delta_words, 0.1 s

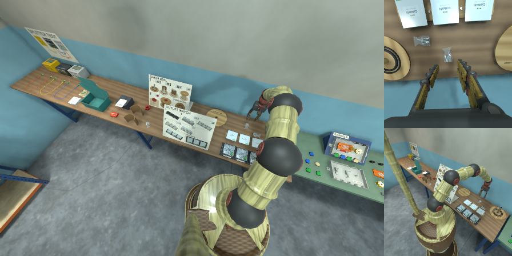R 515 912 625, 0 100 0, -93 0 37, 52. Base. Camera 1883, 0 87 50, 100 0 0

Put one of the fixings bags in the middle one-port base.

R down 4 tipaway 0 B500500500
